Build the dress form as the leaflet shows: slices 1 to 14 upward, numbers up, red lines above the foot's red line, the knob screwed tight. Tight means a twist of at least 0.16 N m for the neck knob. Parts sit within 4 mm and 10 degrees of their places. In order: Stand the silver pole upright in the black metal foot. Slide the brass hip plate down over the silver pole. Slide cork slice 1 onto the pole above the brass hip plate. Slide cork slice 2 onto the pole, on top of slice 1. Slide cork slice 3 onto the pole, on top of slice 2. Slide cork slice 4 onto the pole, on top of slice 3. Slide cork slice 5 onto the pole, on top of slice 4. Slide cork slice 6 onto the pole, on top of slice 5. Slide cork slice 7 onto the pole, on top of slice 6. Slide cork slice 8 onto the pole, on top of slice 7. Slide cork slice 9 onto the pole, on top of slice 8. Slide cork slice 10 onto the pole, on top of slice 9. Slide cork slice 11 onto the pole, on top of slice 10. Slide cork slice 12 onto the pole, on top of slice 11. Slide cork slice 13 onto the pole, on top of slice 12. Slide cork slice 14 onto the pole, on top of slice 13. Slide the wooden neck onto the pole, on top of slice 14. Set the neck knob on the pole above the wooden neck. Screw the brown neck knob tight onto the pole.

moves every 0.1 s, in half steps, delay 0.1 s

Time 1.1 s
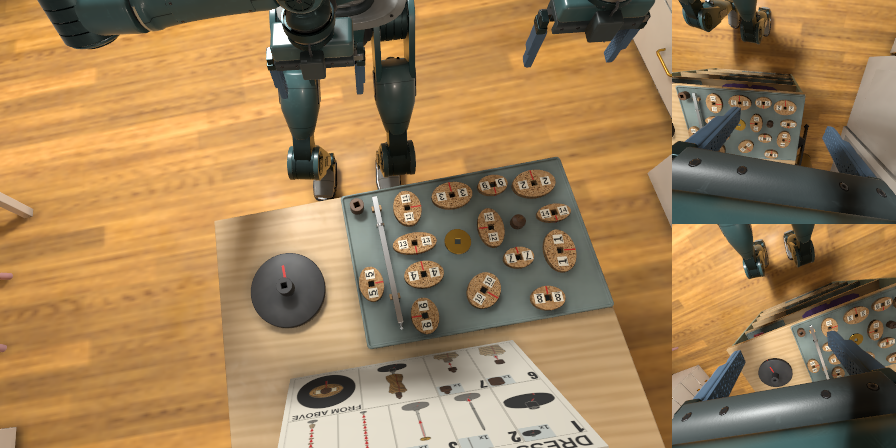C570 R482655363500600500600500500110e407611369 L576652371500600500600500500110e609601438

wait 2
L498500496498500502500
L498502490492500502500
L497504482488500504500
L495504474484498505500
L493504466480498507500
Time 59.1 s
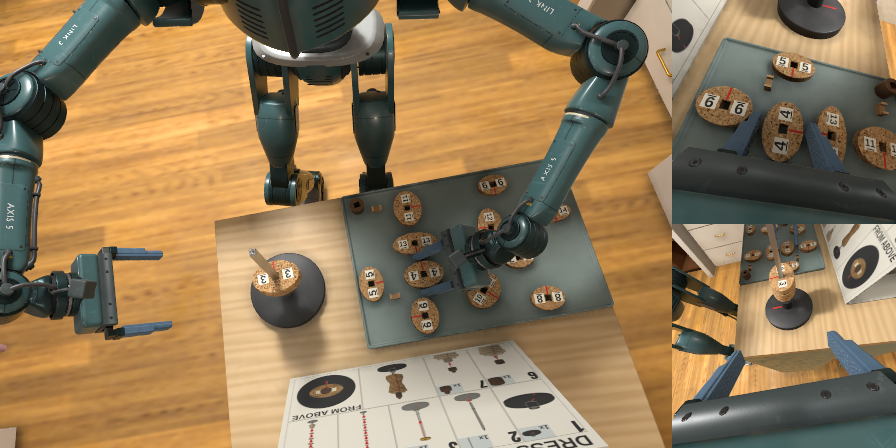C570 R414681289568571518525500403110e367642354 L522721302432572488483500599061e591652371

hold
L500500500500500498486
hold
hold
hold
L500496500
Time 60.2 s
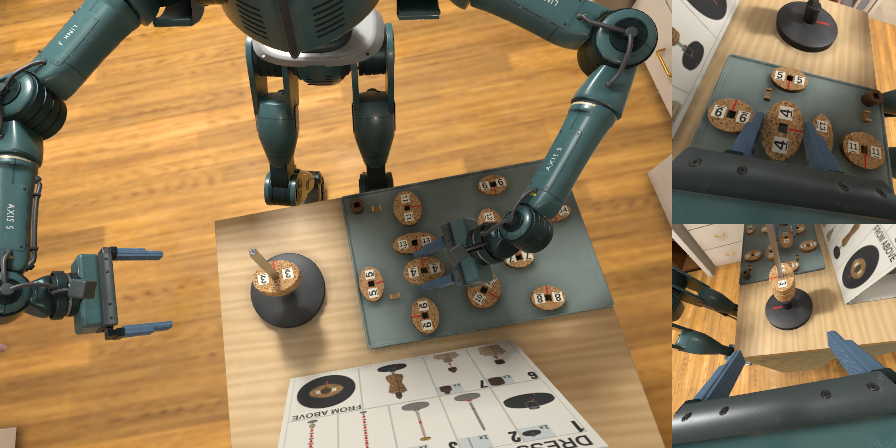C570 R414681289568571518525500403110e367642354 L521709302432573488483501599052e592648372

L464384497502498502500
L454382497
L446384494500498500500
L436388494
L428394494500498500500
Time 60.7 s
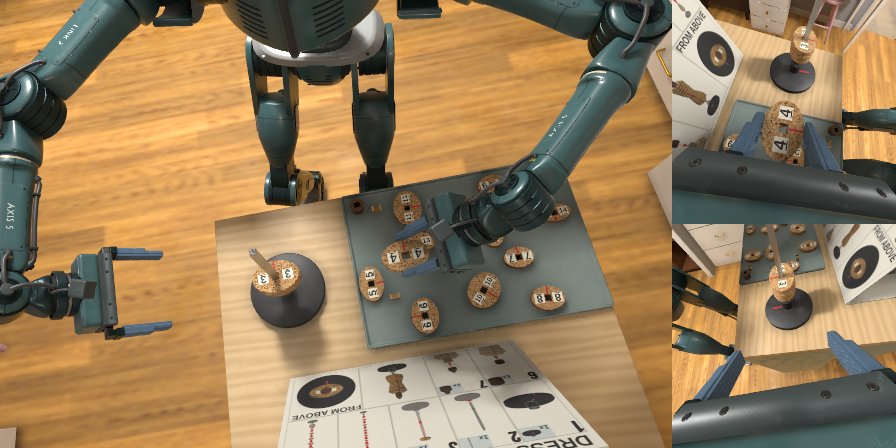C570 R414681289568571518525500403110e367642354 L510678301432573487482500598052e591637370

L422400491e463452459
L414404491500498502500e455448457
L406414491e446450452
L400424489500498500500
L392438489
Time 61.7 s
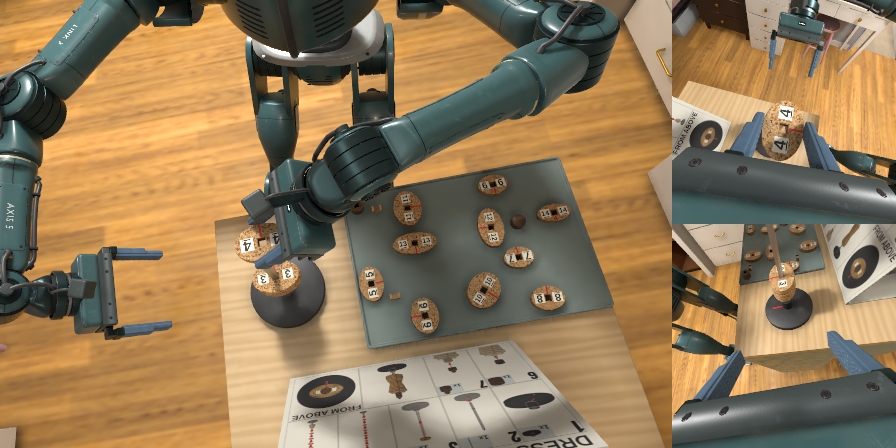C570 R414681289568571518525500403110e367642354 L459645297433573486479500598052e560616346

L480506497
hold
L500500500
hold
L500504500
L500518500
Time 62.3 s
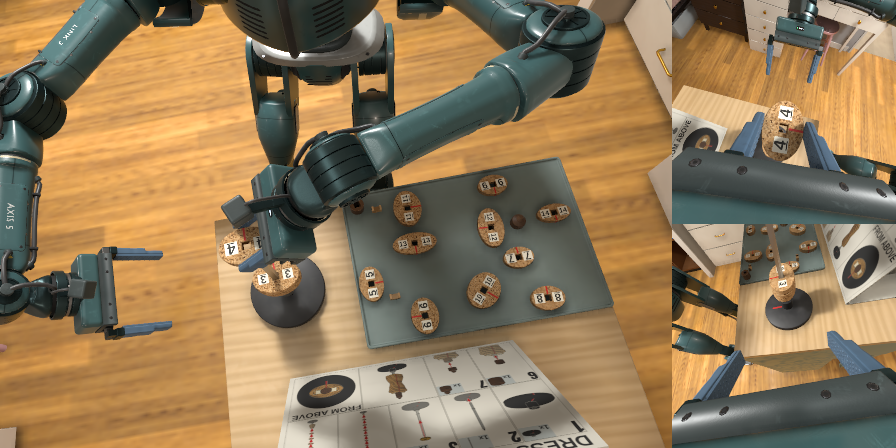C570 R414681289568571518525500403110e367642354 L455646297432572486479500598052e555615344

L502534500
L502550500
L500560500
L500578500
L500592500
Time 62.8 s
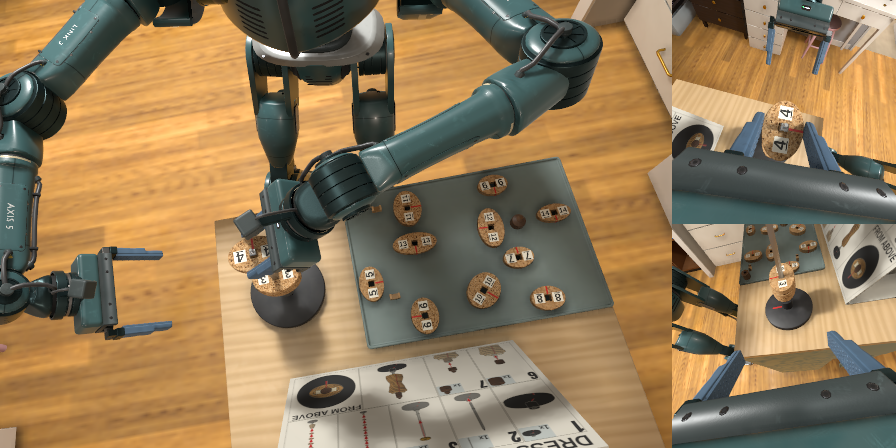C570 R414681289568571518525500403110e367642354 L455658297432572486479500598052e556620344

L500598500
L500598500
L500588500e496532494
L500576500
L500554500
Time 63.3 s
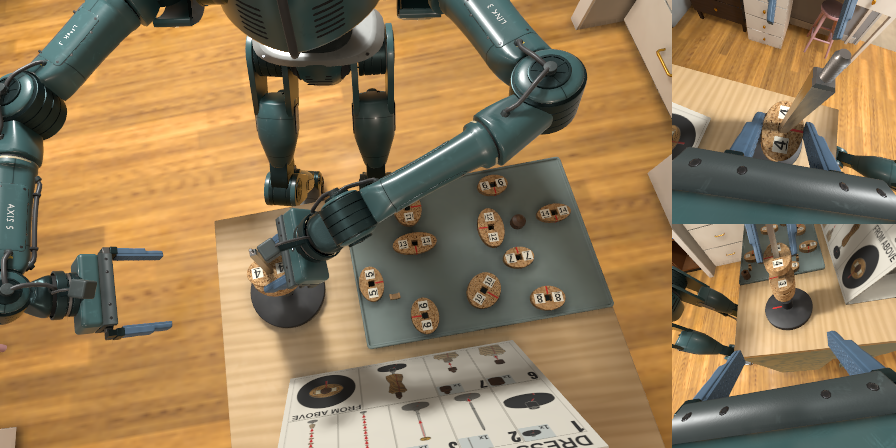C570 R414681289568571518525500403110e367642354 L455683296432572486479499598052e556631341

L502536500
L502518500
hold
hold
hold
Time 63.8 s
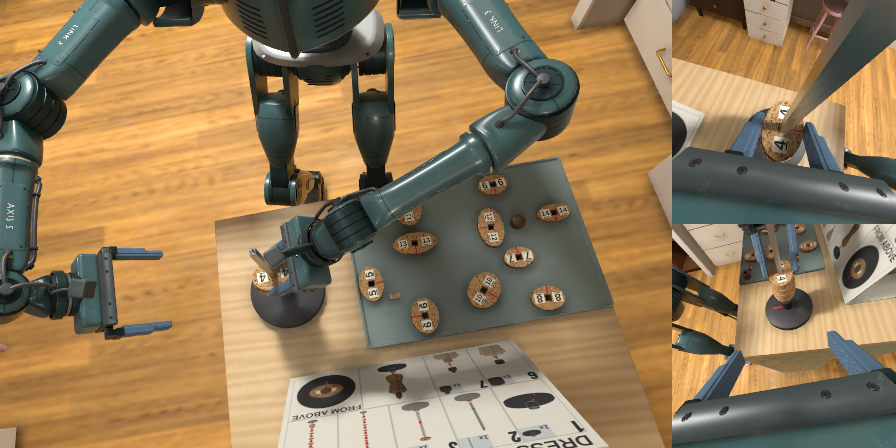C570 R414681289568571518525500403110e367642354 L455690296432572485479500598052e556635341

L500502500500498500528
hold
hold
hold
hold
hold
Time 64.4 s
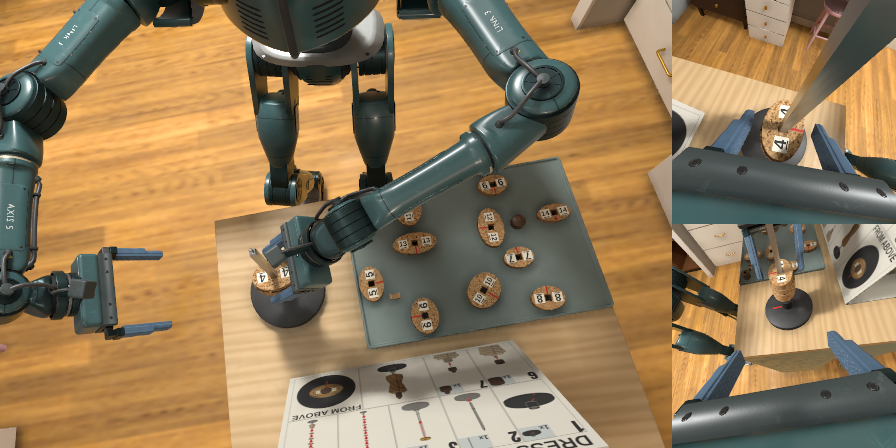C570 R414681289568571518525500403110e367642354 L455690297432572485478500597080e556635341

L508492500
L522478505
L544470507500502500500
L570468510
L594484509500502498500
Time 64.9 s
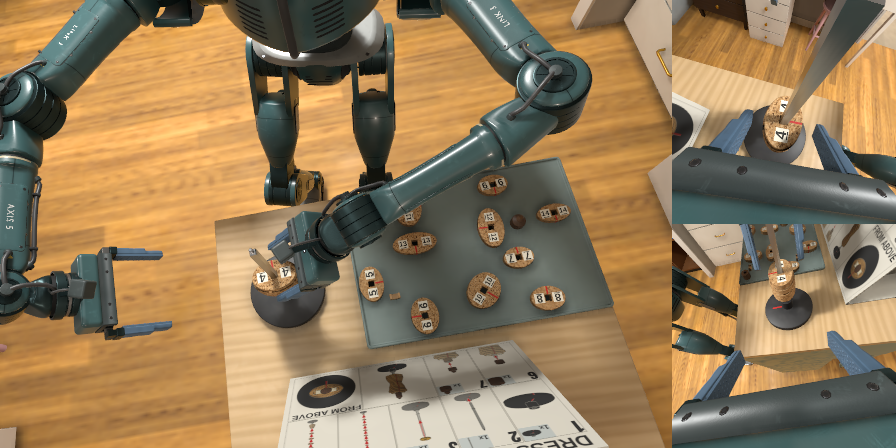C570 R414681289568571518525500403110e367642354 L460686297432572485478500598080e561633343

L610512508500504498500
L610546506502506498500
L600572501502506498500
L580586499500506498500
L558586500500506500500e517538519
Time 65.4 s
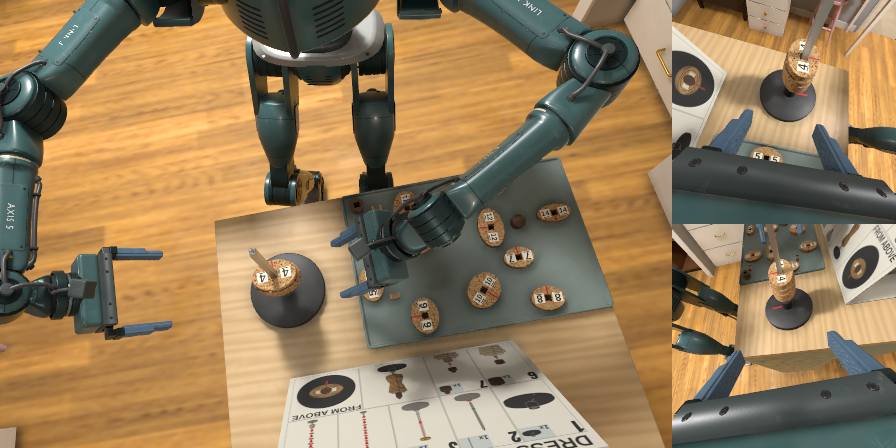C570 R414681289568571518525500403110e367642354 L488693299433573487482500598080e579640355

L536572499
L518554499
L506534498500500498500
L502514498
L500502500
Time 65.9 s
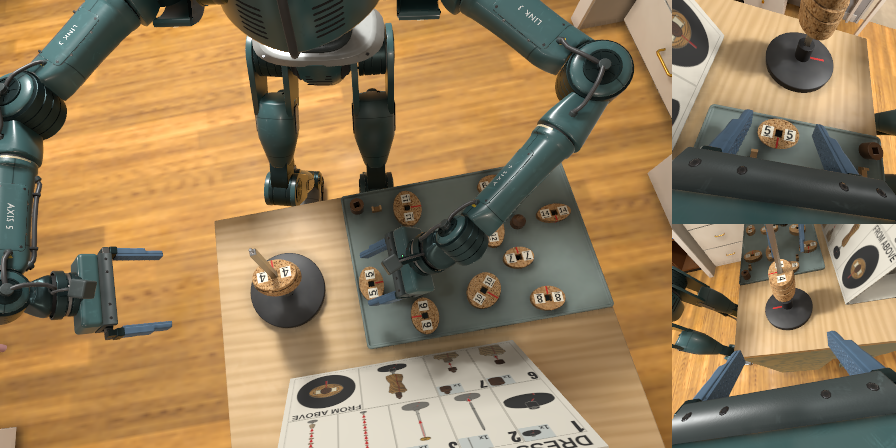C570 R414681289568571518525500403110e367642354 L497710298433573489484500599080e581648358

hold
hold
L500522500
L498544500
L498550500
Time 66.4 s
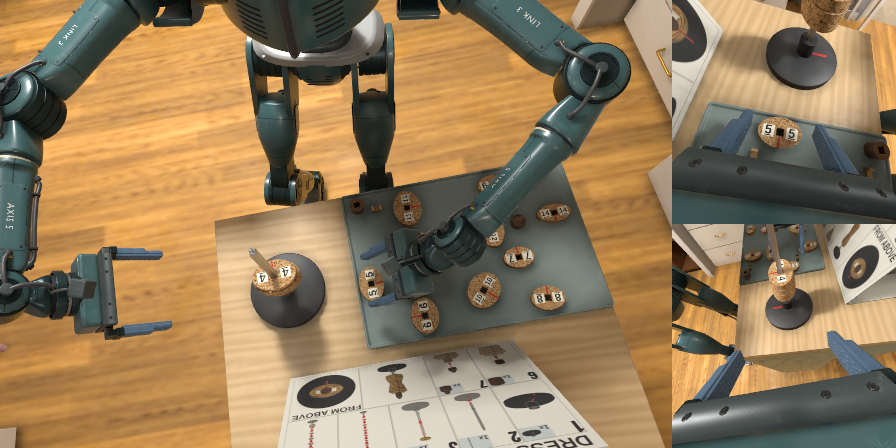C570 R414681289568571518525500403110e367642354 L497713298433574489484500599080e581648358

L500542500
L500526500
hold
hold
hold
L500500500500500500483
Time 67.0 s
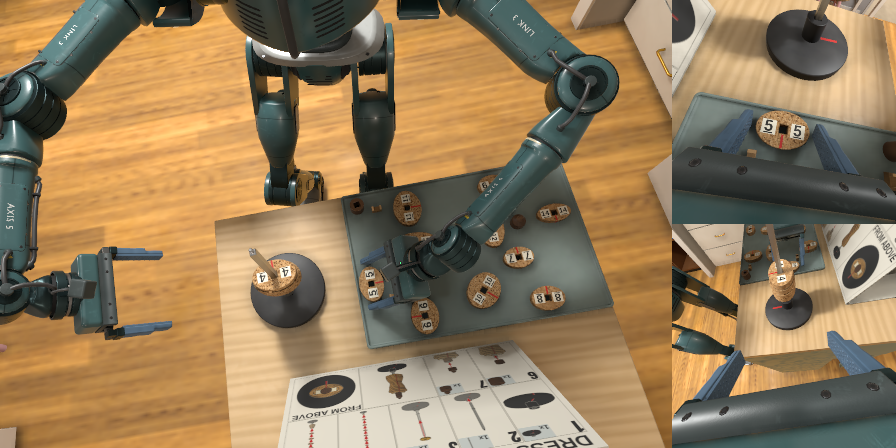C570 R414681289568571518525500403110e367642354 L497721298433574489484500599080e579653357

hold
hold
hold
hold
hold
L500488500500500500493
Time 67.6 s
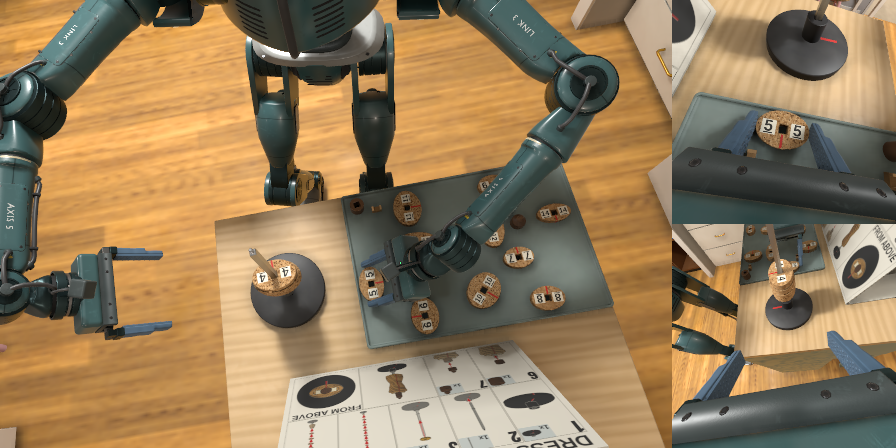C570 R414681289568571518525500403110e367642354 L497721298433574489484500599068e579653357

L500470500500500500504
L500446500
L496424500500498500500
L492404500502490498500e512444504
Re500502500 L490390498502474492500e510422504
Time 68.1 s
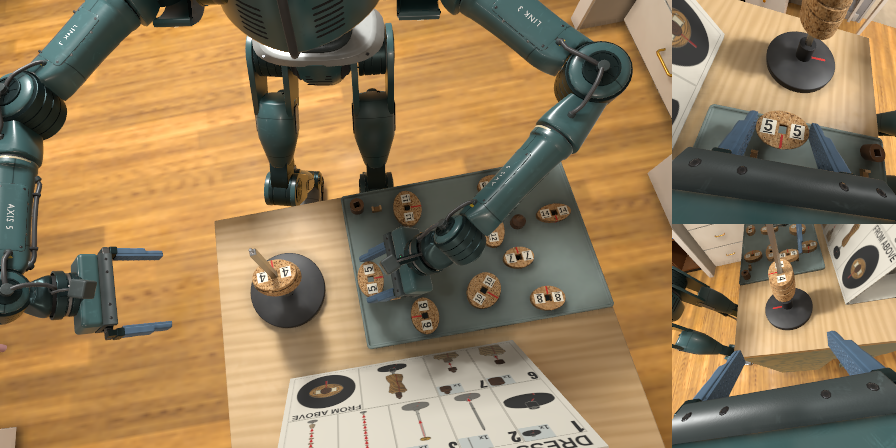C570 R414681289568571518525500403110e367642354 L496707298433574488482500598067e581648358

L486384498504460486500
L482388497507452482500
L478392497511444480500
L472392497515434480500
L466392497515426482500e429392480
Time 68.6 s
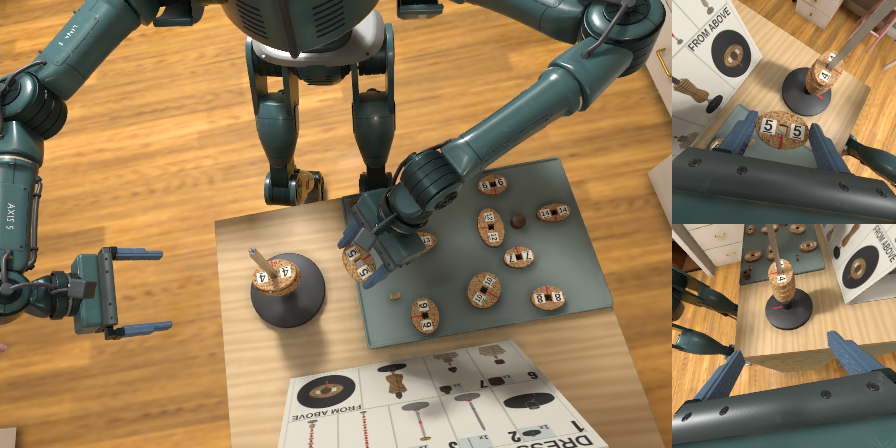C570 R414681289568571518525500403110e367643354 L491677298454584470444499583067e579625357

L460398497510422490500e416396483
L456408495504420498500e412408491
L450418494492420504500
L442430494482422505500
L432442494474426505500
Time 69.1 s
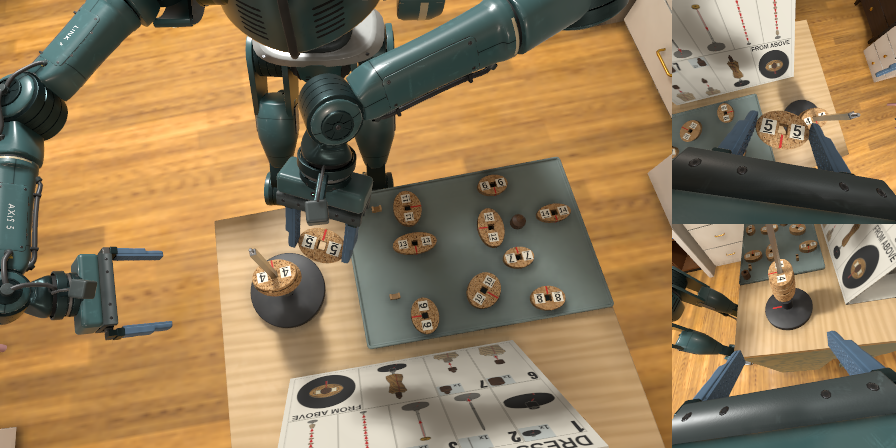C570 R414681289568571518525500403110e367643354 L479652297487586451403500525067e557598354

L426460494470434503500
L422482493476450499500
L428498494486470500500
L444508496494486500500
L466510497
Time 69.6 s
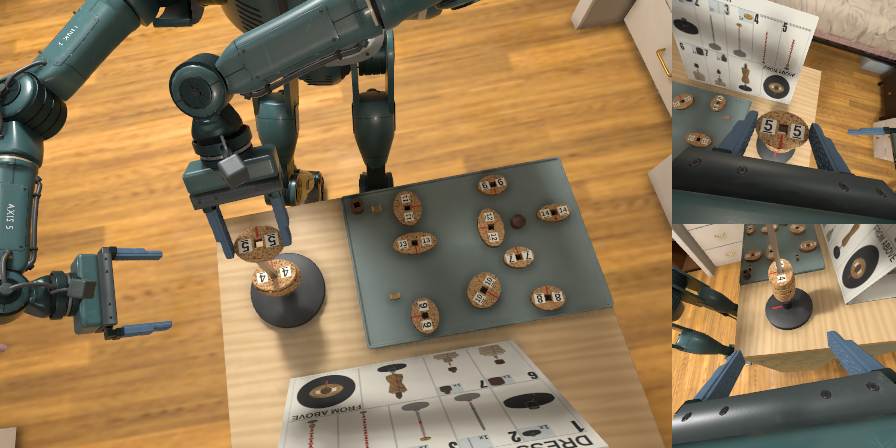C570 R414681289568571518525500403110e367643354 L460646296513575436402500479067e524588354

L484506499
L496502500
hold
hold
hold
L500516500
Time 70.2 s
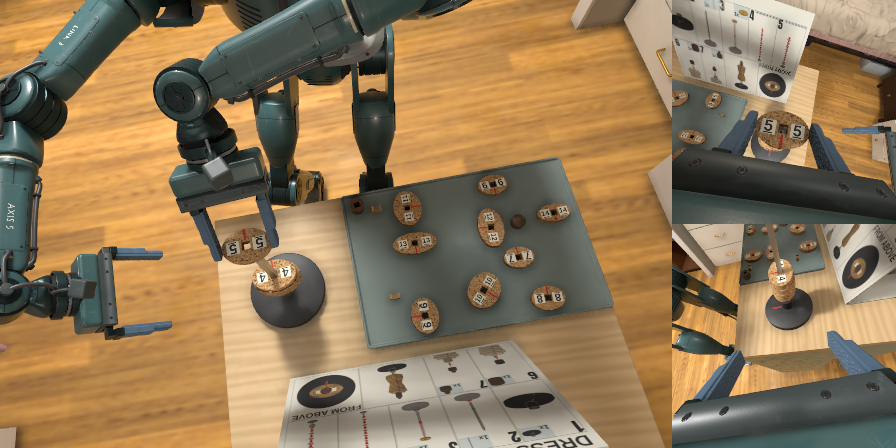C570 R414681289568571518525500403110e367643354 L457647296514575436402499479067e519590353

L500534500498500500500
L500548498e492508494
L500556498
L500572500
L500586500
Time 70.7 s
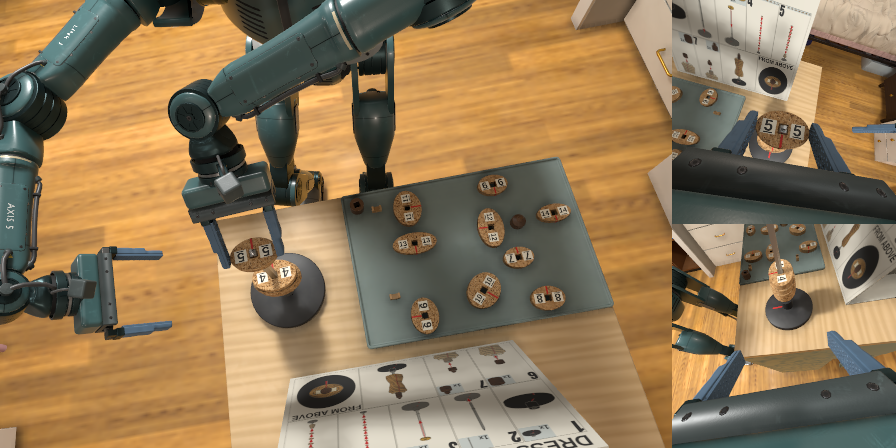C570 R414681289568571518525500403110e367643354 L457658295514575435402499478067e518592352

L500592500
L500592500
L500584502
L500570502
L500550500e486522492
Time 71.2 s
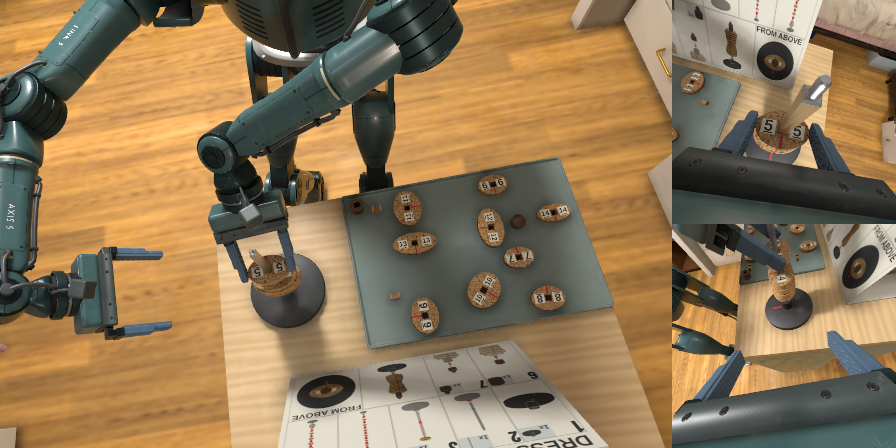C570 R414681289568571518525500403110e367643354 L457682295514575435402499478067e513602346

L500532500e490512496
L500516500e496506498
hold
hold
hold
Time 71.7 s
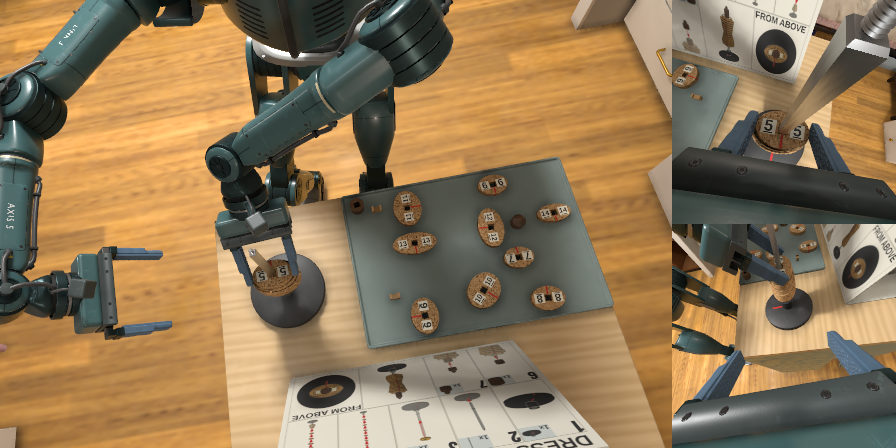C570 R414681289568571518525500403110e367643354 L457688296514575435402499478067e511606344

L500502500500500500510
L500502500500500500509
hold
hold
L502492508
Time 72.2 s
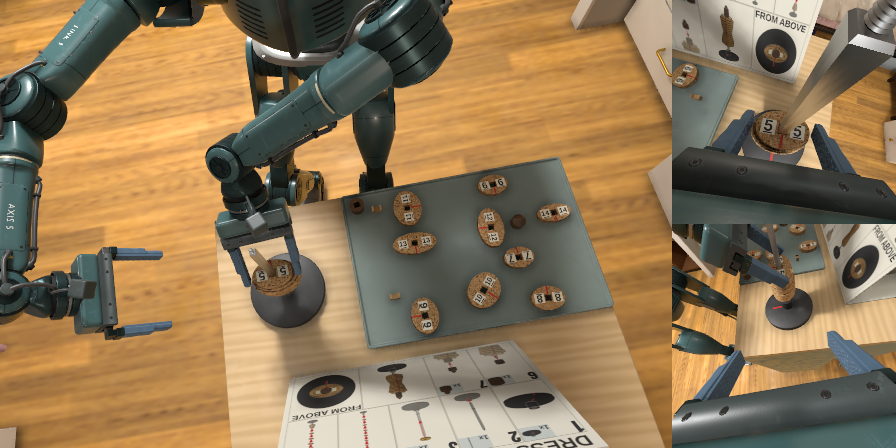C570 R414681289568571518525500403110e367643354 L457688296514575435402499478076e510606344

L503480520
L519470539
L542470555
L568476564
L590488567e571456522
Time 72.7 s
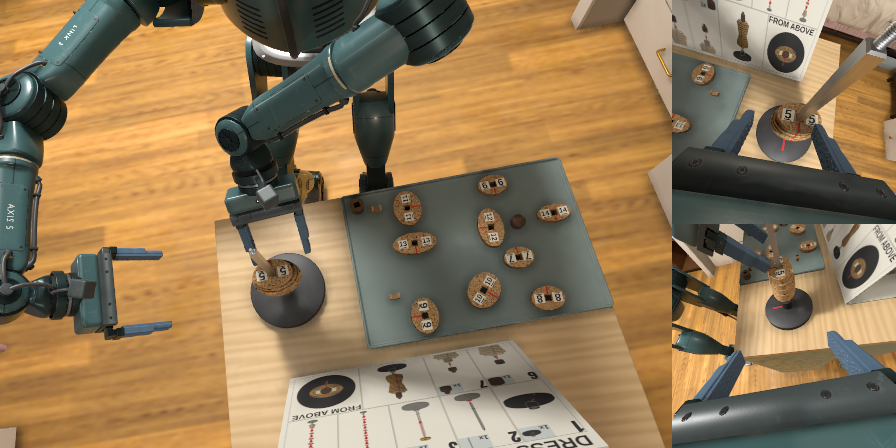C570 R414681289568571518525500403110e367643354 L463682305514575435402499479076e515600347

L606500565502494500500e573464522
L614510564502482500500e565476518
L618516560500468500500e554488514
L622520556500458498500e548498508
L622526556502450498500e566532488
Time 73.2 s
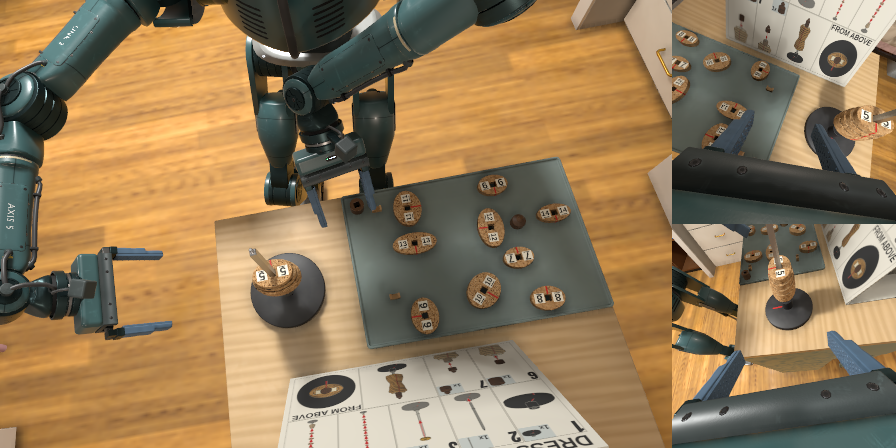C570 R414681289568571518525500403110e367643354 L492684322523575438407499463076e533592352

L624530554502444500500e593568475
L626534552500440500500e599582479
L624534552500438498500e598582493
L622538550500436498500e592570509
L623542548500432498500
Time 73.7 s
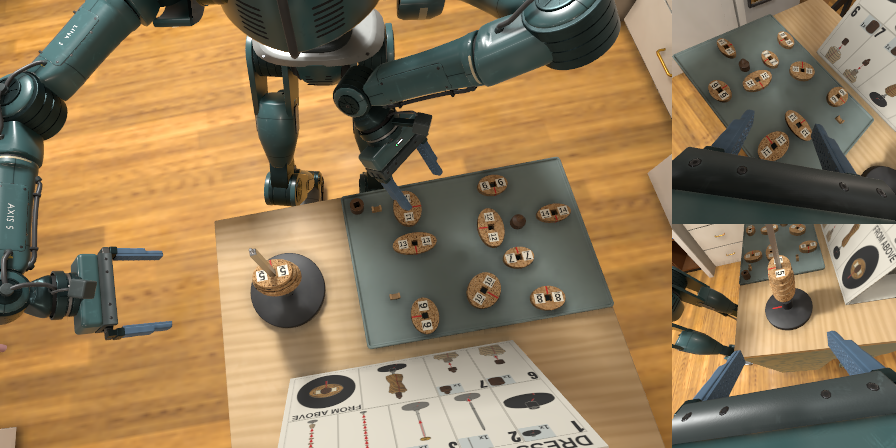C570 R414681289568571518525500403110e367643354 L525692336551575459438499421076e557607349

L621544548502428498500e595562539
L617546546502428500500e602576555
L607548539500432500500e592572563
L587548531500438498500e576572560
L559542522500450498500e556580552
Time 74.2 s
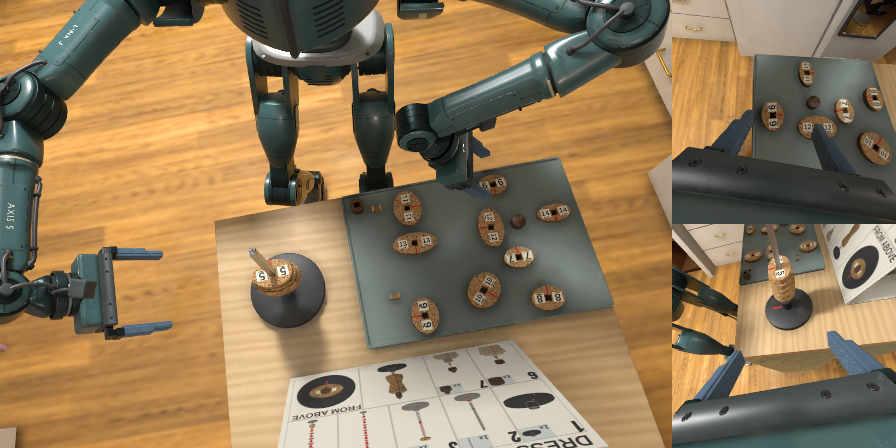C570 R414681289568571518525500403110e367643354 L556704347565576499498500400076e582625361

L536536513500468500500e537570539
L518524507500484500500e519546523
L506510502e506520506
Le500504500
hold
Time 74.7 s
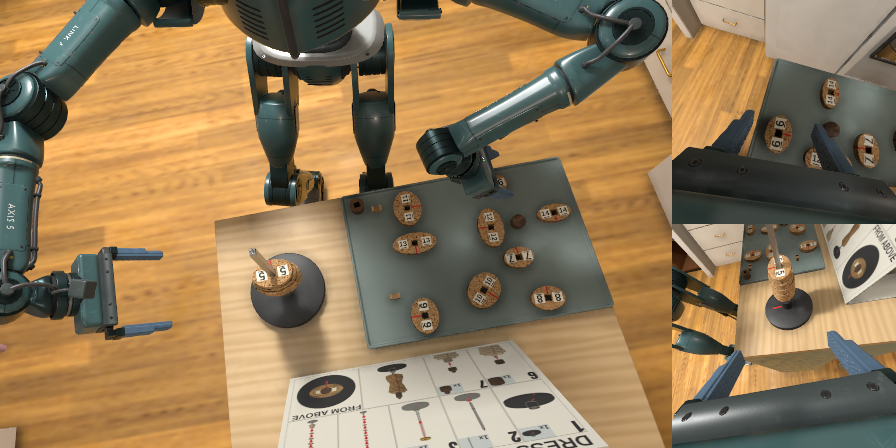C570 R414681289568571518525500403110e367643354 L563711350564575513520500402076e591640369

L500500500
Re500500502 L500512500500500500477e500512500
L500534500e498534500
Re498496500 L500546500e496542500
L500546500e496538500
L500534500498500500500e496526500
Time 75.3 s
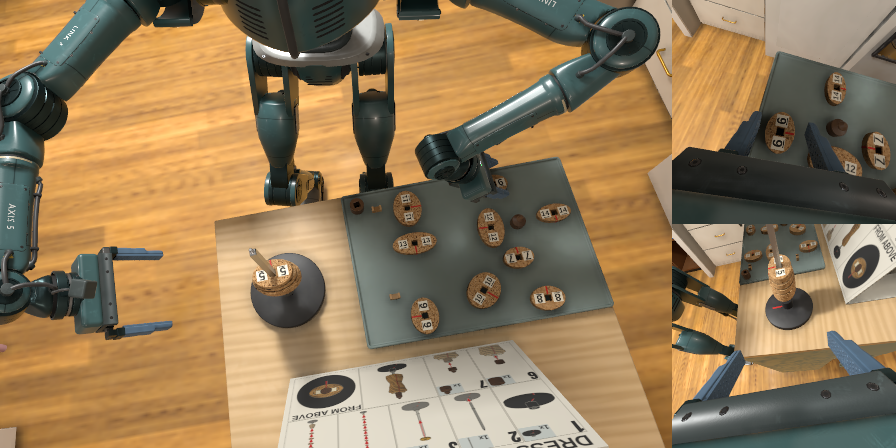C570 R414681289568571518525500403110e367643354 L563717350565575514520500402054e591645369

L500518502
hold
hold
L500500500500500500483
hold
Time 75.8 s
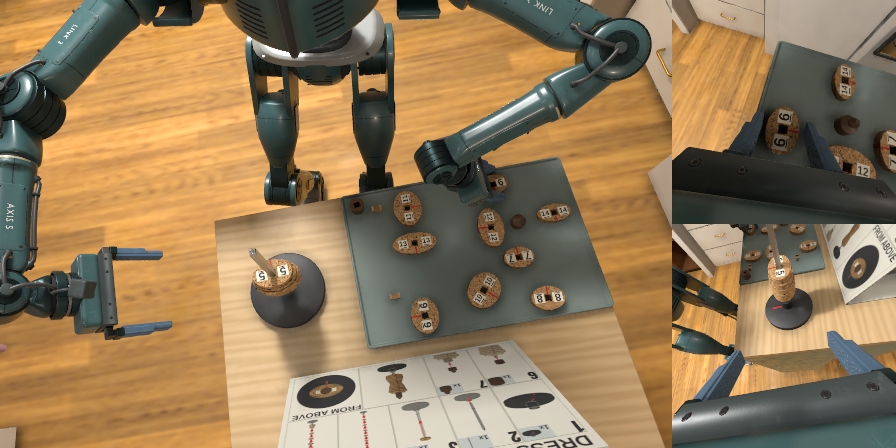C570 R414681289568571518525500403110e367642354 L563721350565575513520500402053e590648369

hold
hold
L500496500
L498478498500500500493
L496458498500500500504
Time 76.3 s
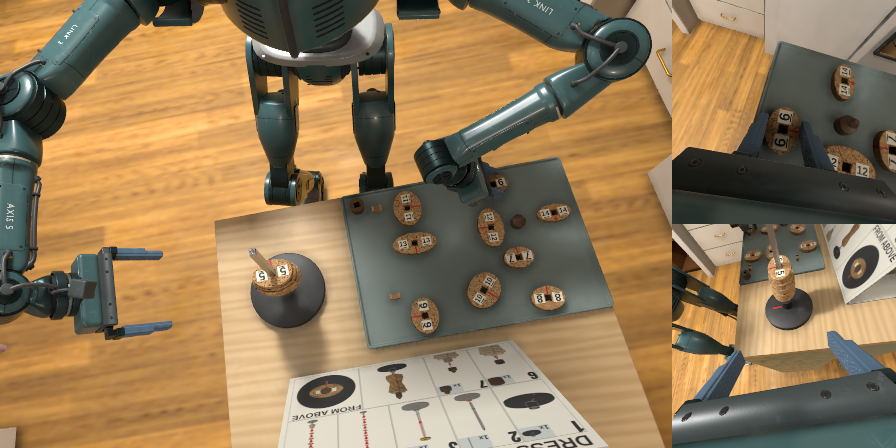C570 R414681289568571518525500403110e367642354 L563720350565575513520500402042e590648369

L484434493500502500500
L472416487500508500500e492466486
L457402477500530504500e489446476
L443396468502554508500e483432477
L433400464502570512500e481412483
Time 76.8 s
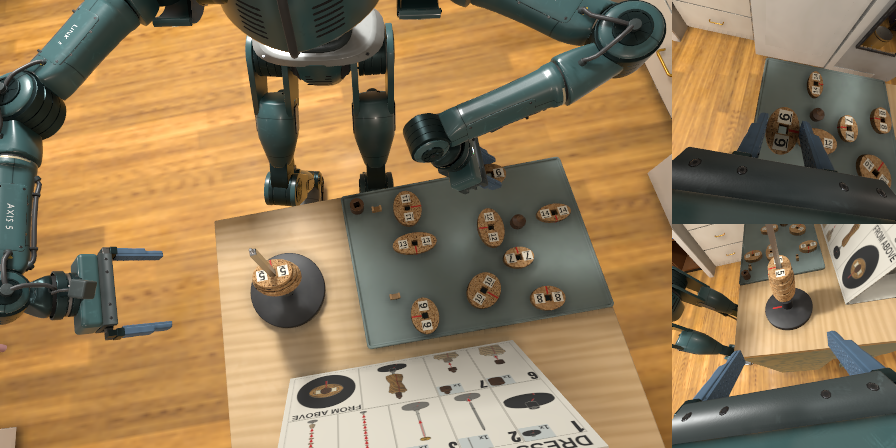C570 R414681289568571518525500403110e367642354 L556699346564577502504500400042e590640368

L427410462504578514500e480408493
L423418460505580516500e490430506
L421428459509580516500e498456512
L421434459510580514500e496468512
L419436457510580510500
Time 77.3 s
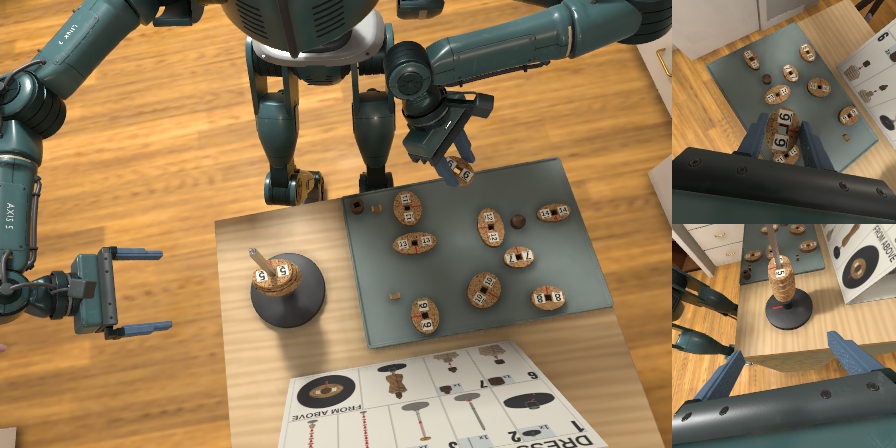C570 R414681289568571518525500403110e367642354 L535676336540585466436500423042e586621367

L417440457510582506500
L417444457508582504500
L417448457504582502500
L415450457502582502500
L413454457498582500500
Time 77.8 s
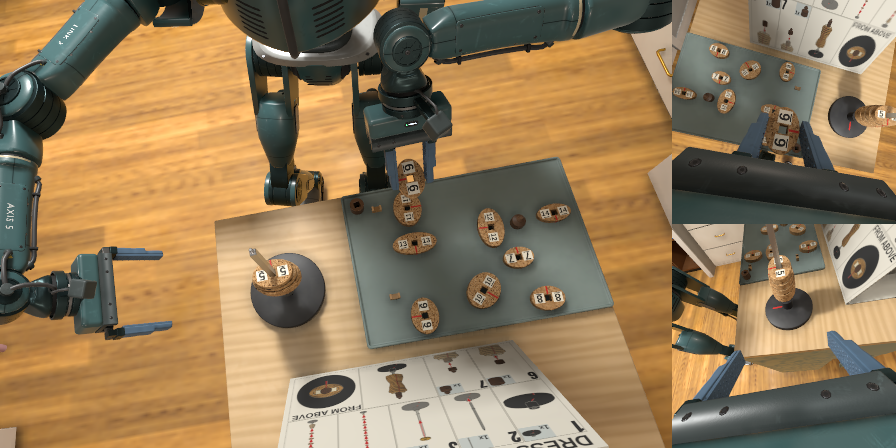C570 R414681289568571518525500403110e367642354 L513660325505589454401499489042e584615366

L411456457494584502500
L411460457490582504500
L411464455486582508500
L407468455486582510500
L405470453486580514500
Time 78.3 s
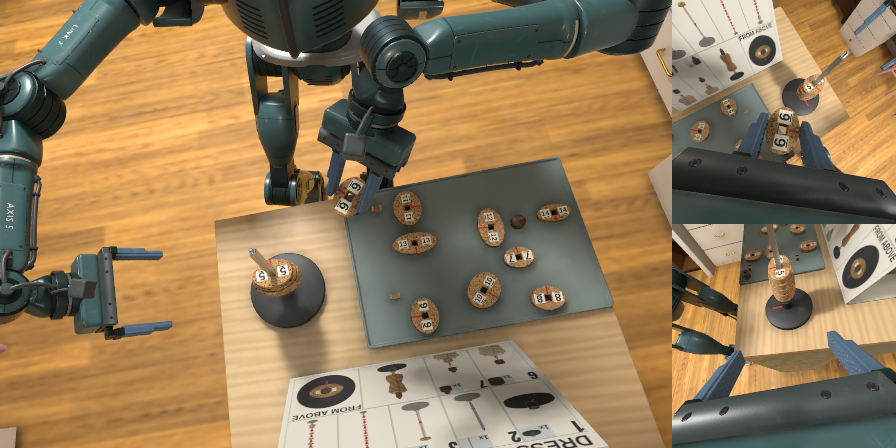C570 R414681289568571518525500403110e367642354 L488649313467584458421499561042e578616359

L402476451487578516500e453524454
L400484451489576518500
L405494455492560514500
L417504459496538510500
L439510470498520504500
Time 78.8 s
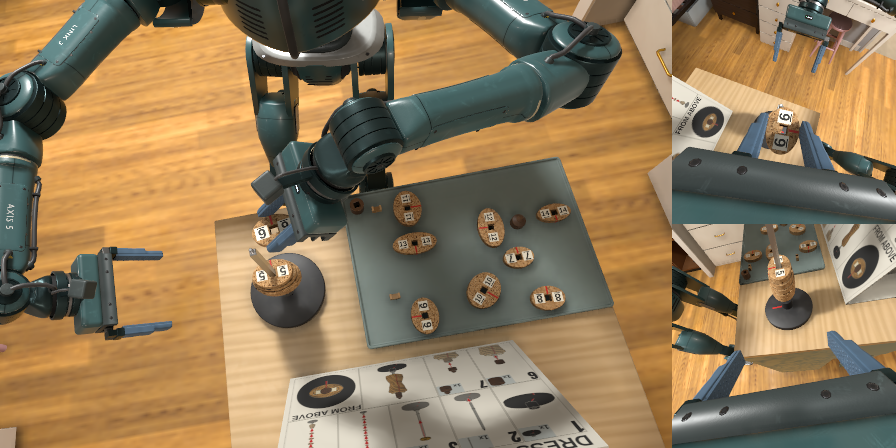C570 R414681289568571518525500403110e367642354 L463644300436574482473500596042e563623346

L461512481498506502500
L482508491
L496504498
hold
hold
L500500500
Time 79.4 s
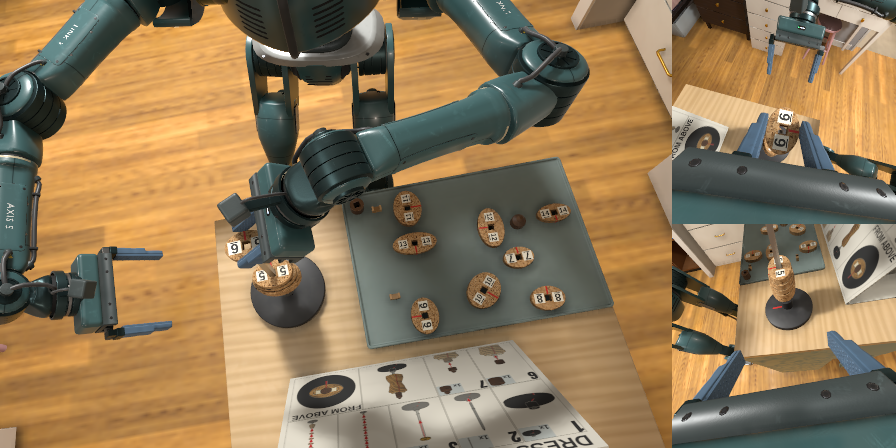C570 R414681289568571518525500403110e367642354 L455645297434573485478500598042e554626341

L500502500
L500518500
L500540500
L500558500
L500572500
L500590500
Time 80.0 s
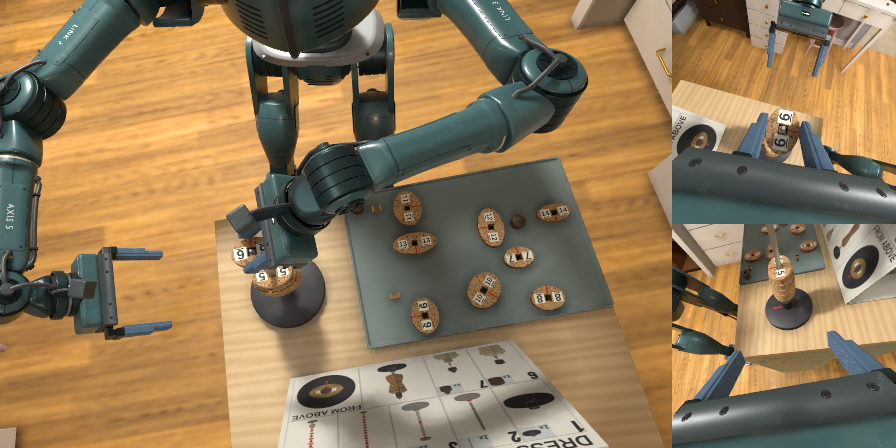C570 R414681289568571518525500403110e367642354 L455655297434573485478500598042e555629341

L500600500
L500600500
L500586500
L500564500e500522500
L500542500
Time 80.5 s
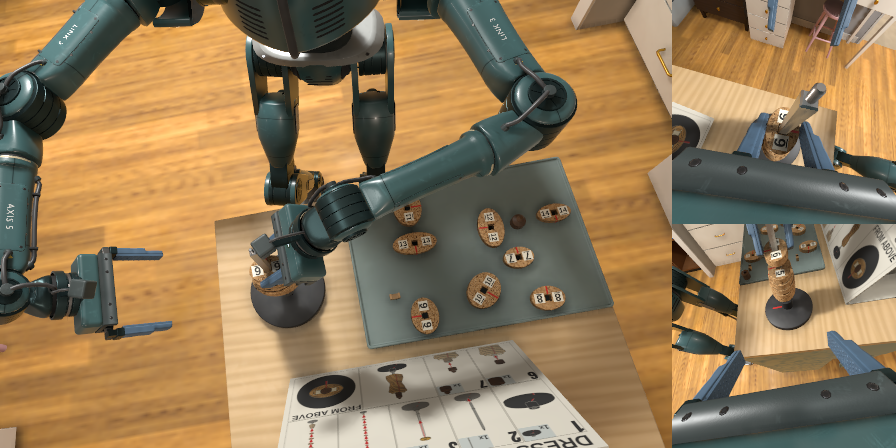C570 R414681289568571518525500403110e367642354 L455680296434573485478500597042e557642341

L500520500
hold
hold
hold
L500500500502500500510
hold
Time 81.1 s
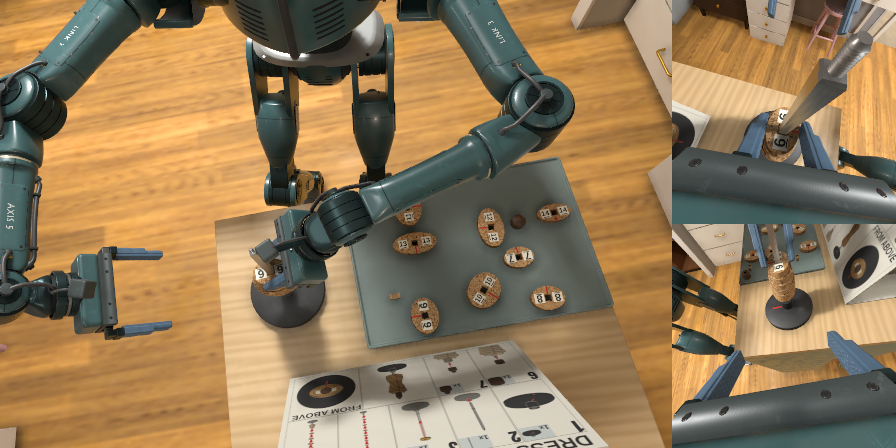C570 R414681289568571518525500403110e367643354 L455683296434573485478500597042e557643341

L500500500
hold
L508494500
L522482505
L546474507
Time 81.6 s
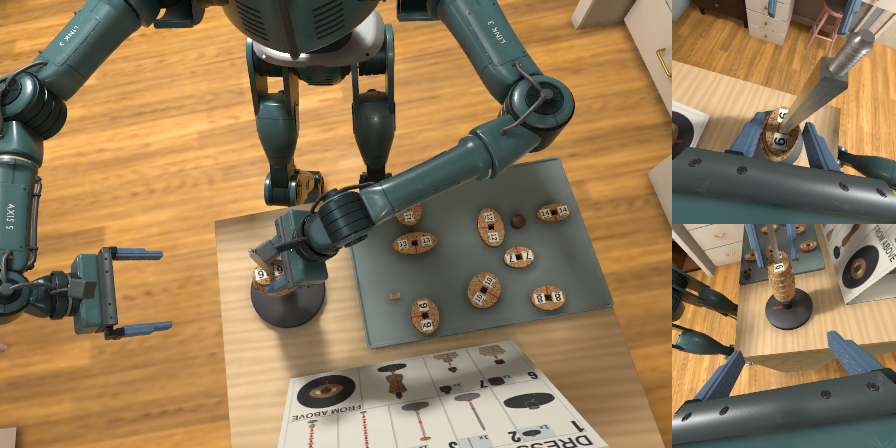C570 R414681289568571518525500403110e367643354 L456683297434573485478499597052e557643341

L570474512
L594480513500502498500
L610488516500502496500
L619500518502502496500
L623510518502502496500
